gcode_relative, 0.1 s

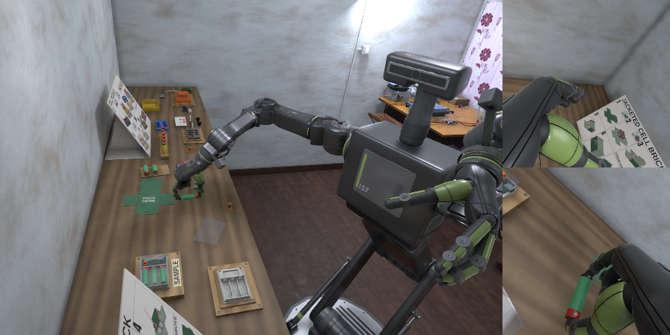R 480 -440 100, 0 -2 -100, 95 -32 0, 41, tips 15 8 124, 15 83 126, 6 45 63, -10 42 56, -22 41 51. L 475 259 475, 79 -39 -48, -39 -92 10, 96, tips 15 12 123, 21 -106 124, 4 -106 125, -13 -107 122, -28 -104 102. Base. Camera 871 390 755, -53 -68 -51, -81 57 8

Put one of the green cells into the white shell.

T1 G91 G1 X4.5 Y25.9 Z-0.1 A-1.9 B0.5 C6.4 S25.3
